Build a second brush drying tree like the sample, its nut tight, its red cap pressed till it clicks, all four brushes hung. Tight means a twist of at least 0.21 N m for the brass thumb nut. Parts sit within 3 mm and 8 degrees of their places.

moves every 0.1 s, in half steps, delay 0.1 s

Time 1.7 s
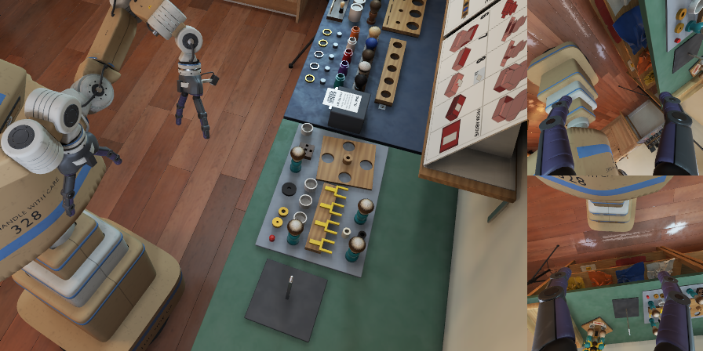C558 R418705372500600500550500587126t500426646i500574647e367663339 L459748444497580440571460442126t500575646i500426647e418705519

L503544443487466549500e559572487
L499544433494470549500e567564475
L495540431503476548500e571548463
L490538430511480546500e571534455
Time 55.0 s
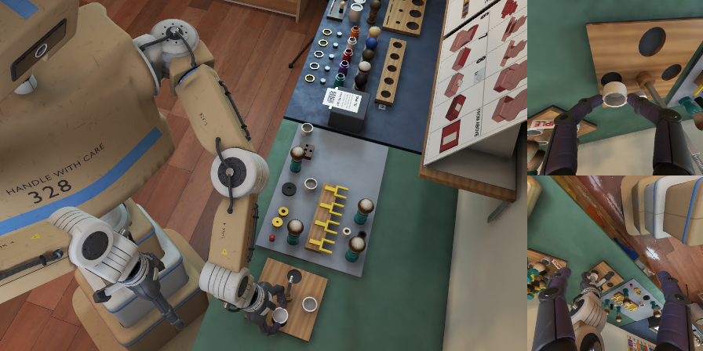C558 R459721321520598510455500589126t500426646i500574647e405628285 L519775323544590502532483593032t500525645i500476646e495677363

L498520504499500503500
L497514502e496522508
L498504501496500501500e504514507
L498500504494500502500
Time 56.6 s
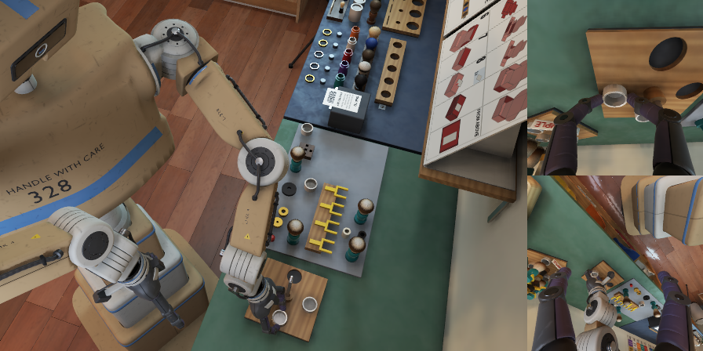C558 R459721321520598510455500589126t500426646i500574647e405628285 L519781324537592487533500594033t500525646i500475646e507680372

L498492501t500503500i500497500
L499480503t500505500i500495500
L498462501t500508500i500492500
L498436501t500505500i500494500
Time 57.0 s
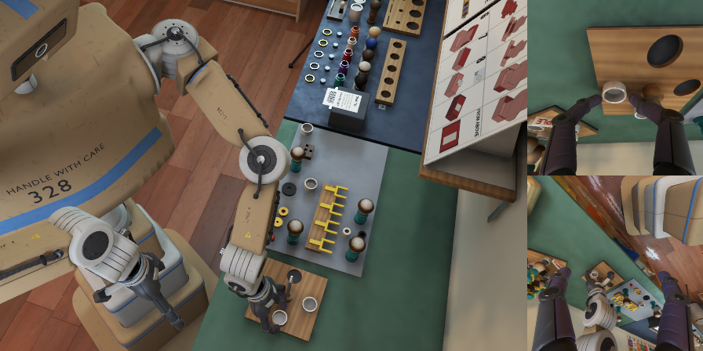C558 R459721321519598510455500589126t500426646i500574647e405628285 L520776324537592487533500594044t500531646i500470647e508677372

L497414502
L498396501i500499500e520434501
L498390504e519424504
L499388510503502501500e515412504
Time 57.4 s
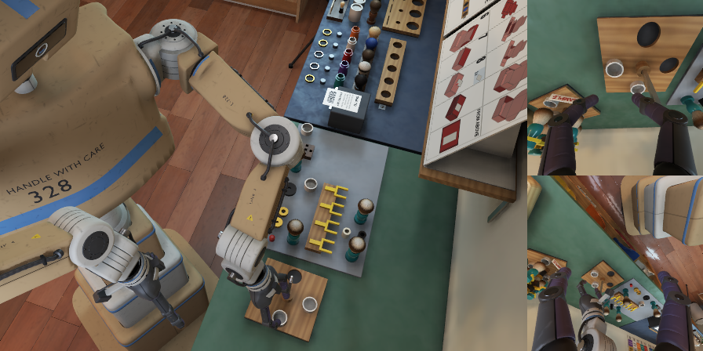C558 R459721321519598510455500589126t500426646i500574647e405628285 L519756324537592486533501594049t500533646i500467646e514663374

L504392524504504502500e513400513
L512416554506506506500e529418541
L522444584510510508500e543440565
L526480598511512509500e547468579
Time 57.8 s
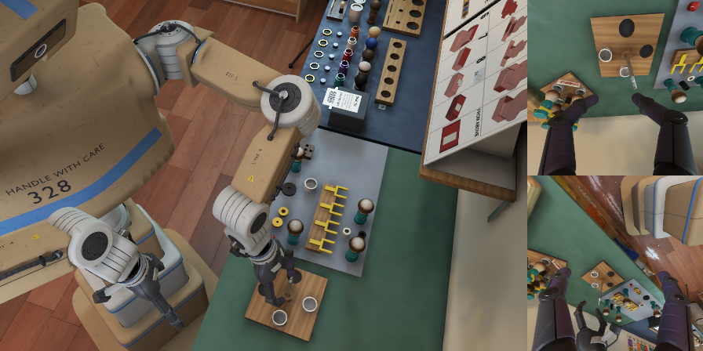C558 R459720321520598510455500589126t500426646i500574647e405628285 L523737338532594488539498592049t500533646i500467646e520645383

L529506605509514511500e547492586
L527520607509514511500
L526520605509514511500
L525522603509514511500
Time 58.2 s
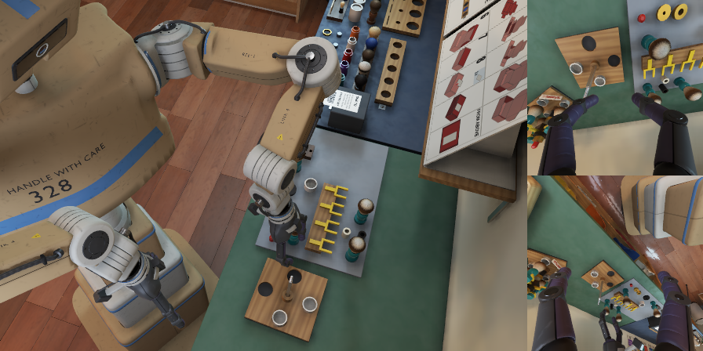C558 R459721321519598510455500589126t500426646i500574647e405628285 L528741358525596490548496587049t500533646i500467646e530645405

L525522603509514511500
L526524605509514511500
L526522600508514509500e505530605
L526522600508516509500
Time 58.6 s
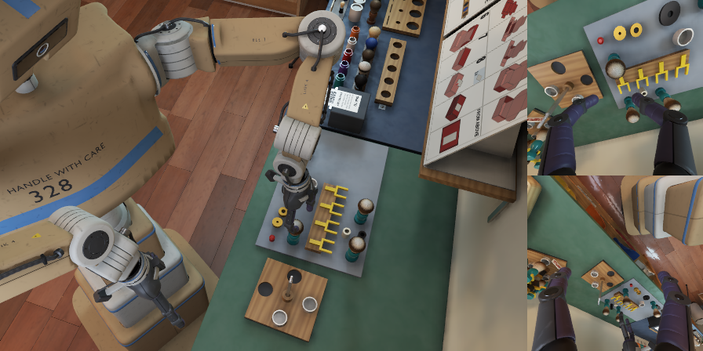C558 R459721321520598510455500589126t500426646i500574647e405628285 L534747381516598494558496581049t500533646i500467646e534650430

L525522603507516510500e486532605
L526522605508516512500
L528520604507514510500
L526524600507514510500
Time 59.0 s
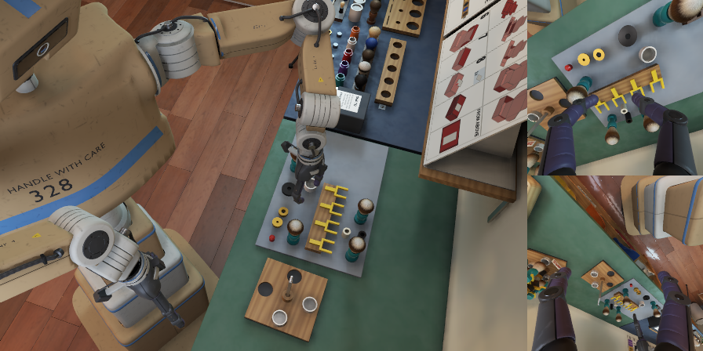C558 R459721321519598510455500589126t500426646i500574647e405628285 L540753404507600497567497574049t500533646i500467646e529656452

L525532599507514510500
L520550580504512507500
L514566558503510505500
L505558530
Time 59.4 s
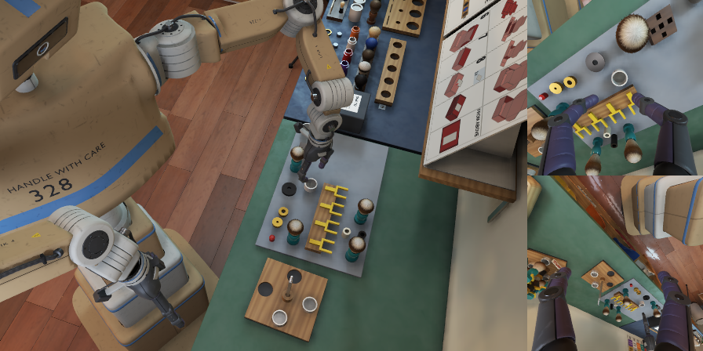C558 R459721321520598510455500589126t500426646i500574647e405628285 L545764422500600500574500567049t500533646i500467646e525660459

L499542510e504522485
L497520502
hold
L497496499
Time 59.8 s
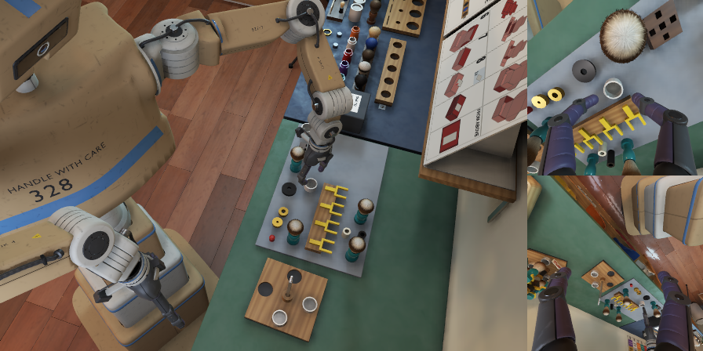C558 R459721321519598510455500589126t500426646i500574647e405628285 L545771423500600500574500567049t500533646i500467646e526663458

hold
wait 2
L496496498
L495496496
hold
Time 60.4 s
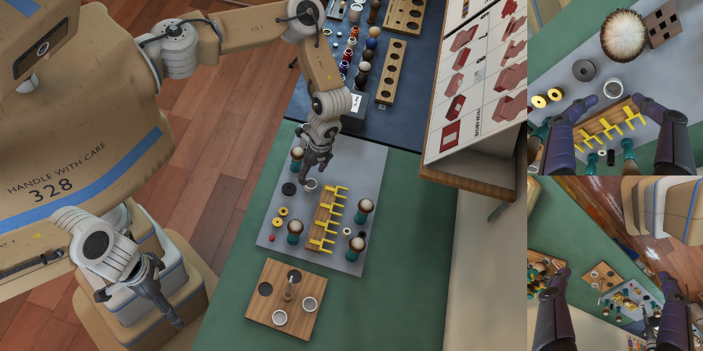C558 R459721321519598510455500589126t500426646i500574647e405628285 L545770423500600500574500567049t500533646i500467646e526663457

L497496499
hold
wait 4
L497512499
L496528498
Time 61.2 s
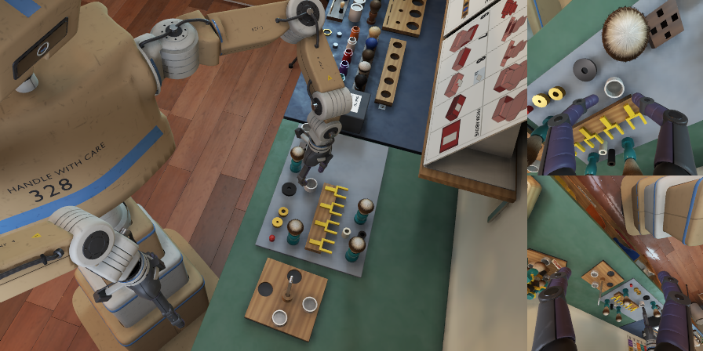C558 R459721321519598510455500589126t500426646i500574647e405628285 L545771422500600500574500567049t500533646i500467646e526663457

L496532498
L497530499
L497522502
L496516501
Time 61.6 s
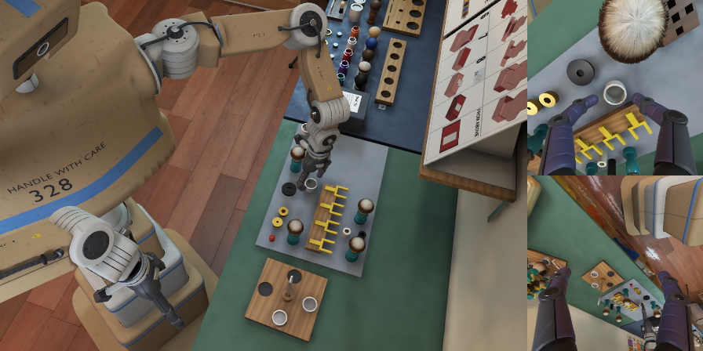C558 R459721321519598510455500589126t500426646i500574647e405628285 L545778422500600500574500567049t500533646i500467646e527666453

L497508499
hold
hold
Lt500496500i500505500
hold
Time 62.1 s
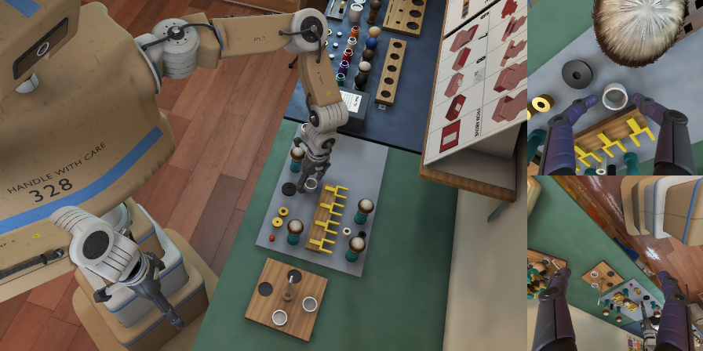C558 R459721321519598510455500589126t500426646i500574647e405628285 L545780422500600500574500567048t500532646i500468646e528667452

L497496499498502501500t500496500i500505500
Lt500496500i500505500
L497496502500500500500t500496500i500505500
Lt500496500i500505500
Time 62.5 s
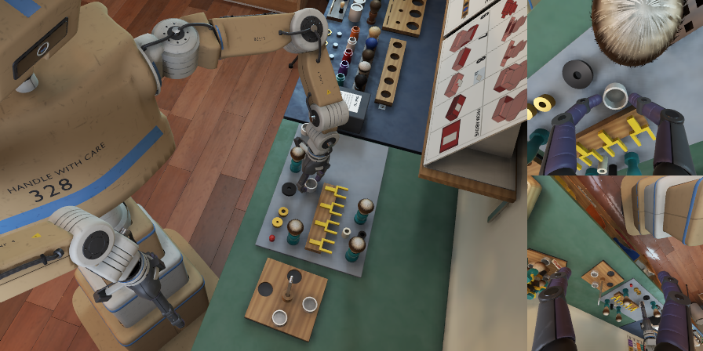C558 R459721321519598510455500589126t500426646i500574647e405628285 L545780422500600500575500566036t500527646i500474647e528667452

Lt500501500i500501500
Lt500498500i500505499
Lt500494498i500510497
Lt500491498i500513496
hold
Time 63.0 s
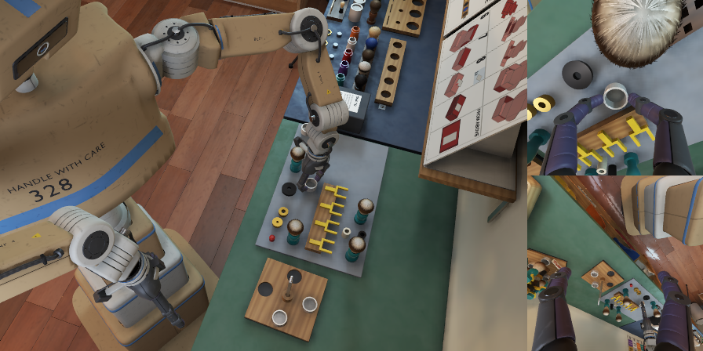C558 R459721321519598510455500589126t500426646i500574647e405628285 L545780422500600500575500567033t500526646i500476646e528667452

Lt500491498i500512497
hold
hold
L497476499
L497450499
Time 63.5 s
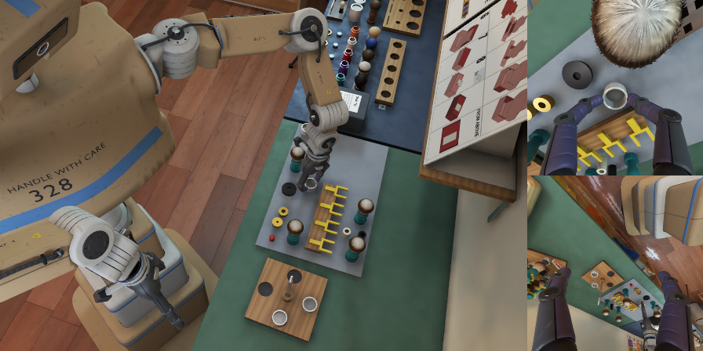C558 R459721321519598510455500589126t500426646i500574647e405628285 L545779422500600500575500567033t500525646i500476646e527666453

L497424499
L497410495500502500500
L493406478498510501500
L487412456498520501500
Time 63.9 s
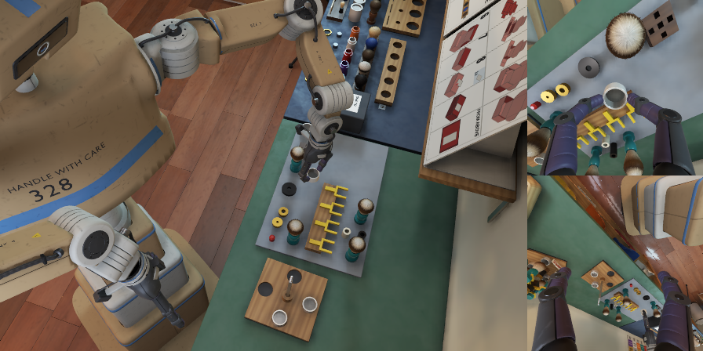C558 R459721321519598510455500589126t500426646i500574647e405628285 L545761420500600499577501564033t500525646i500476646e524660461

L483440434497530502500
L481468421497536502500
L479484418496538501500
L479488418494538502500
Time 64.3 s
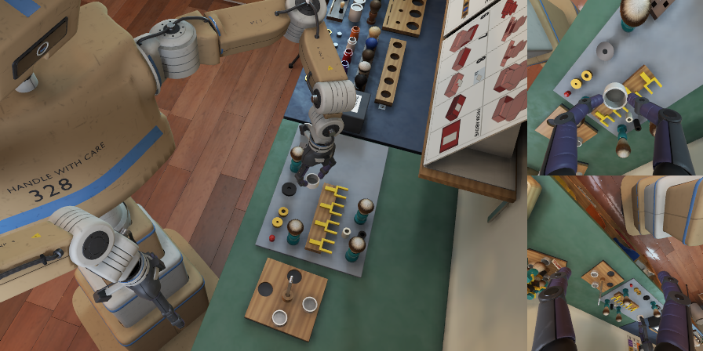C558 R459721321519598510455500589126t500426646i500574647e405628285 L541753404499600496590503543033t500525646i500476646e528659453

L479488421494536502500
L479488421493536500500e518492440
L478488419493538500500e516490434
L479488418492538498500
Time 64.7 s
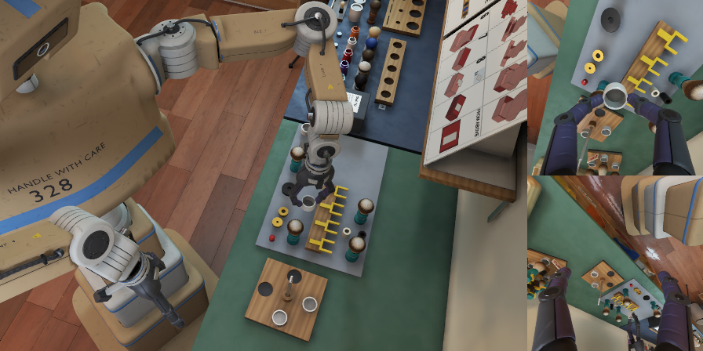C558 R459721321519598510455500589126t500426646i500574647e405628285 L537751386496600492599505515033t500525646i500476646e532658439

L479488418492536498500
L480490420492536498500
L480496420492538498500
L479508421492536496500
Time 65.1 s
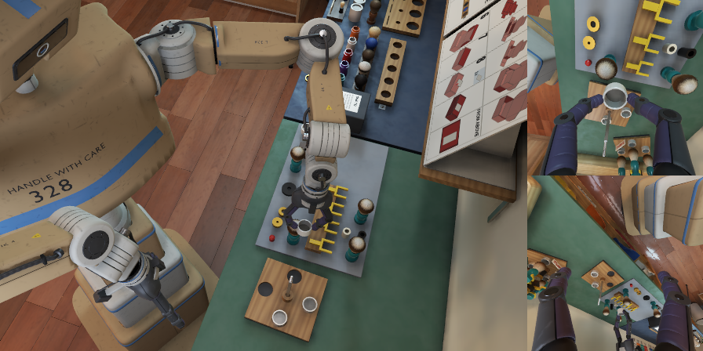C558 R459721321519598510455500589126t500426646i500574647e405628285 L534750367494599487599504486033t500525646i500476646e534657425

L480534427492532496500
L482558437493528497500
L487578458494520499500
L493582478496510498500
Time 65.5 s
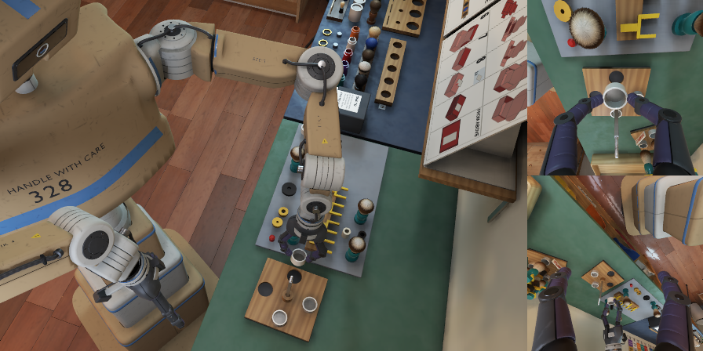C558 R459721321519598510455500589126t500426646i500574647e405628285 L531762353493599485594501465033t500525646i500476646e532665411

L497566495e489536476
L497546502
L498520504
Lt500493498i500511497
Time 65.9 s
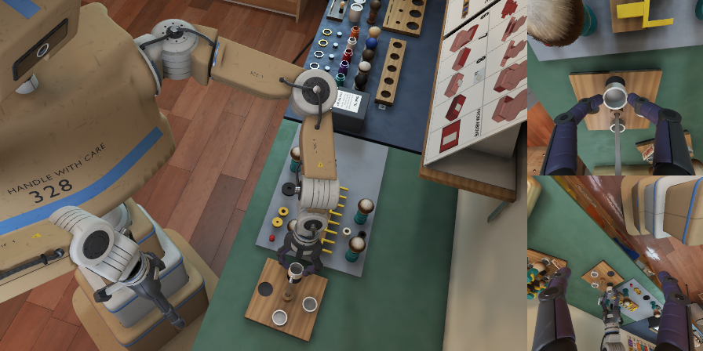C558 R459721321519598510455500589126t500426646i500574647e405628285 L530773353493598484593500464033t500525646i500476646e531671408

Lt500496499i500507498
Lt500497499i500505499
hold
hold
hold
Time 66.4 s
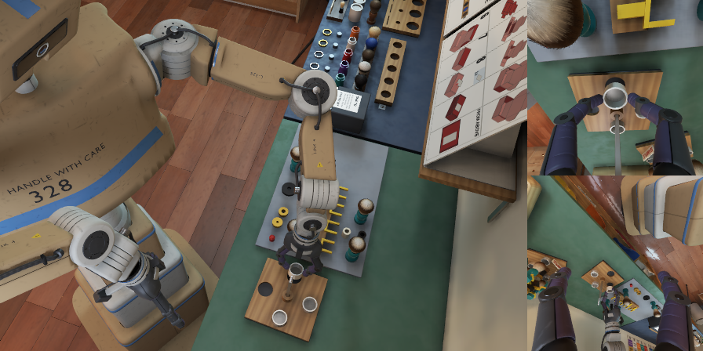C558 R459721321519598510455500589126t500426646i500574647e405628285 L530773353494598484593500464034t500526646i500475647e531671408

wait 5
L497510499502500499500
L495522496
L495520496502500499500
L497512499503500498500
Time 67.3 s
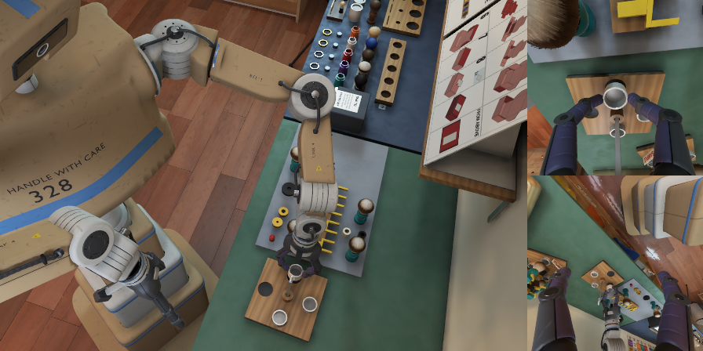C558 R459721321519598510455500589126t500426646i500574647e405628285 L530777352494599485593500464034t500526646i500475647e530673405

L498504504505500497500
L498500504505500497500
L497500499509500496500
L496500498514500496500
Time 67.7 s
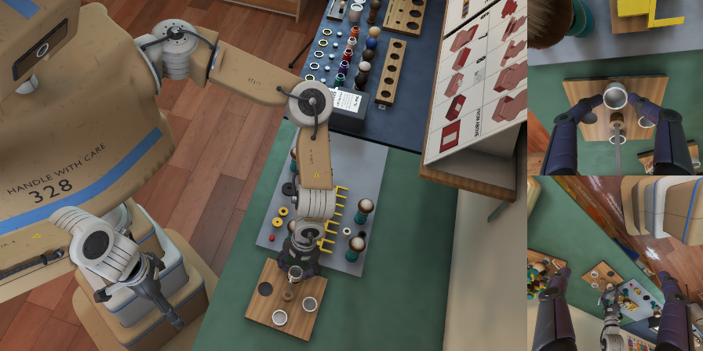C558 R459721321519598510455500589126t500426646i500574647e405628285 L530779353496599489593500464034t500526646i500475647e528674402

L495500496514500493500
L495500496514500493500
L495502496511500495500
L495506496508500497500
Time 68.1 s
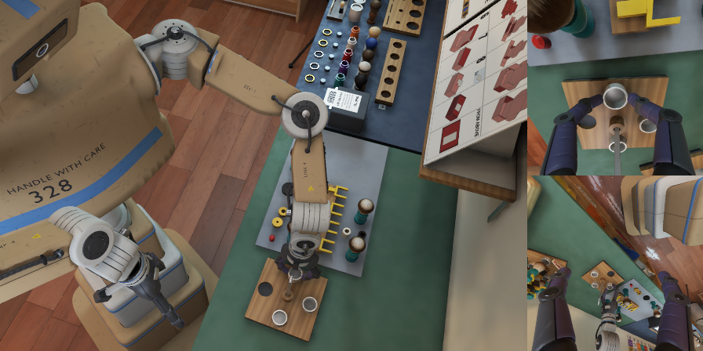C558 R459721321519598510455500589126t500426646i500574647e405628285 L530779352500600499593500464034t500526646i500475647e525675394

hold
hold
hold
Lt500498500i500503500
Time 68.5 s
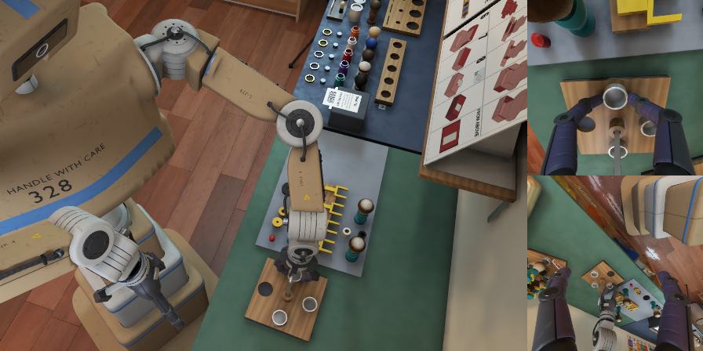C558 R459721321519598510455500589126t500426646i500574647e405628285 L530781351500600501593500464034t500526646i500475647e524675392

Lt500499500i500501500
L497494502t500502500i500498500
L497492502t500504500i500496500
L498480501t500508500i500492500
L498466501t500505500
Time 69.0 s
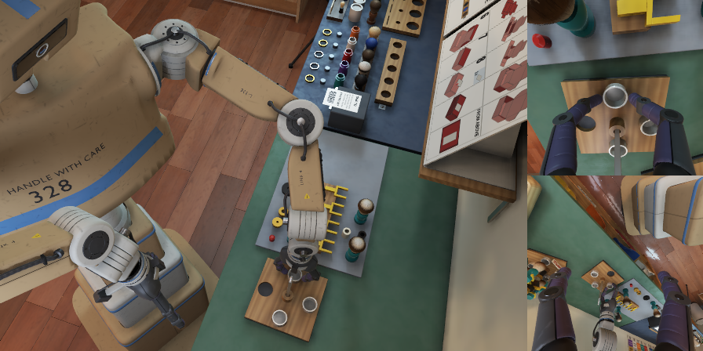C558 R459721321519598510455500589126t500426646i500574647e405628285 L530779351500600501593500464043t500530646i500471647e524674393

L496440501t500503500i500496500
L497416502
L497404514
L500404529
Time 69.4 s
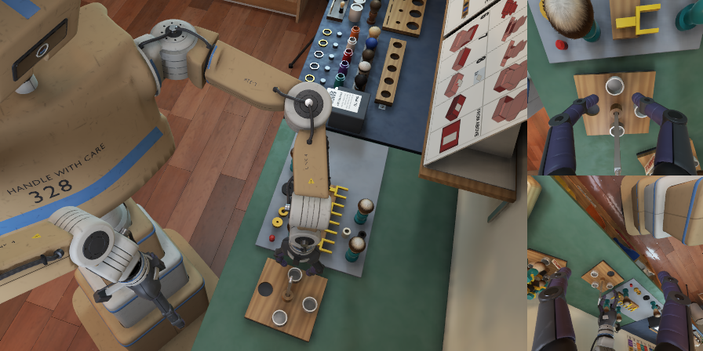C558 R459721321519598510455500589126t500426646i500574647e405628285 L530763352501600501593500464049t500533646i500467647e529664398

L505430562e524454558
L509462590501498502500e524470580
L512482605501496502500
L511492610
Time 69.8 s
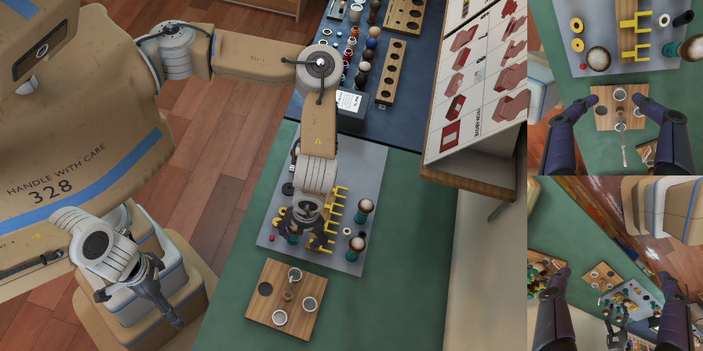C558 R459721321519598510455500589126t500426646i500574647e405628285 L533753373501600501594500466049t500533646i500467647e534657416

L509496607501498502500
L510496606
L511498608500498500500
L511498608500496500500
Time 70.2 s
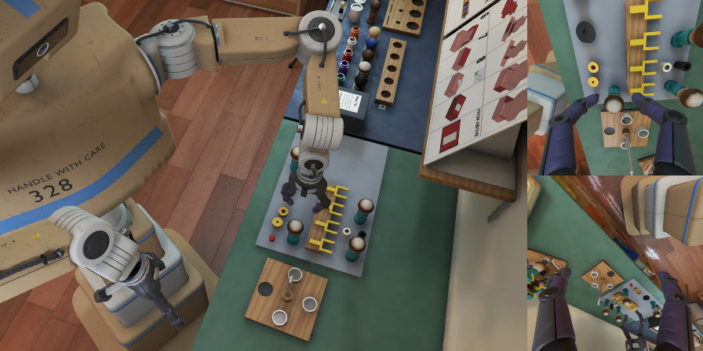C558 R459721321519598510455500589126t500426646i500574647e405628285 L536753397500600500594500467049t500533646i500467647e532657440

L511496608
L511496608502498499500
L511496608502496499500
L510496606
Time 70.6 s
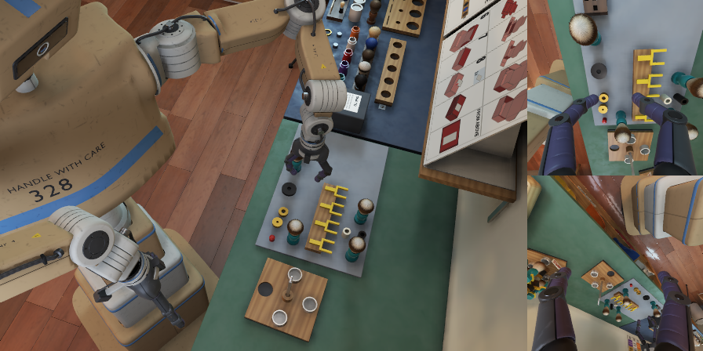C558 R459721321519598510455500589126t500426646i500574647e405628285 L538753417500600500595500469049t500533646i500467647e523659462

L511496608500498500500
L512496609500498500500
L510498606500496500500
L510496606
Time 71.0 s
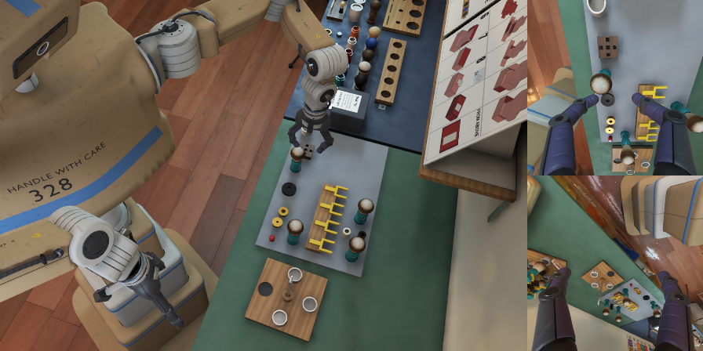C558 R459721321519598510455500589126t500426646i500574647e405628285 L541753441500600499596500471049t500533646i500467647e510660478

L511496608502498499500
L510498606502498499500
L511510603502498499500
L510528594502498499500
